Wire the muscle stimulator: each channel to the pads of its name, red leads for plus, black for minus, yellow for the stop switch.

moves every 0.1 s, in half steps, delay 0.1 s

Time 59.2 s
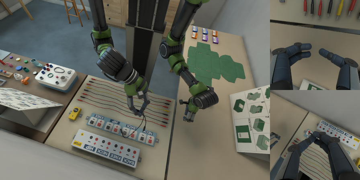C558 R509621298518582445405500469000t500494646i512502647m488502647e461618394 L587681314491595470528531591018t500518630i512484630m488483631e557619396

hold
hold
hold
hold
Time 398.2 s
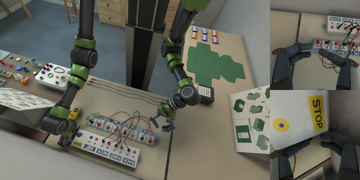C558 R415698281484592463464460416025t500479629i512521631m488521631e441614366 L540664291483582445404500529018t500518630i512483631m488483631e560625403

R467504516
R454502521
R449502527
R450498529t500504500i500496500m500496500
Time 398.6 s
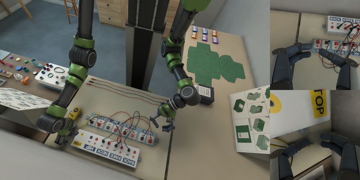C558 R409699284485591463464460416025t500478630i512521631m488521631e439614367 L540664291483582445404500529018t500518630i512483631m488483631e560625403

R468486520t500504498i500497499m500497499
R489470509501498502500t500510495i500492497m500492497
R509448499501494502500t500515491i500488495m500488495
R516436499504486500500
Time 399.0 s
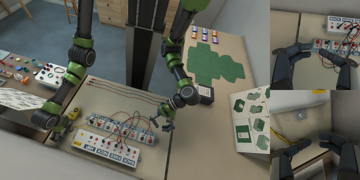C558 R403697287485592463464460416017t500483628i512517630m488517630e438615370 L540663291483582445404500529018t500518630i512483631m488483631e560625403

R517438504506478499500t500495504i500503502m500503502
R514452508509470499500i500507504
R512472511512464500500
R510490512514460500500t500495503
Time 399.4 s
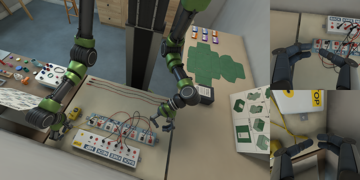C558 R406687288490593465477463410012t500485628i512514630m488515629e439616371 L540663291483582445404500529018t500518630i512483631m488483631e560625403

R506500513514458500500m500501501
R506504513514456500500
R506504513513456501500
R507504515513456501500
